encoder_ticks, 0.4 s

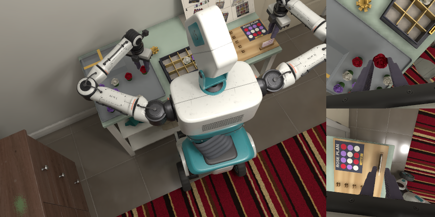R joints 109 79 -107 101 -86 91 -77, 413 -447 127, 0 0 -100, -99 -15 0, 22. L joints 96 58 -89 114 96 -95 21, 411 253 141, 0 0 -100, -58 -81 0, 40. Torso joints 281. Base. Camera -426 207 1461, 40 0 -92, -24 -96 -11
3293,2944,834,3199,1072,3089,1174,22,3138,2705,1040,3349,3136,971,2289,40,281,0,0,2048

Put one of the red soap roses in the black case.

3293,2944,834,3198,1073,3089,1174,22,3139,2492,1049,3236,3142,975,2390,36,280,0,0,2048
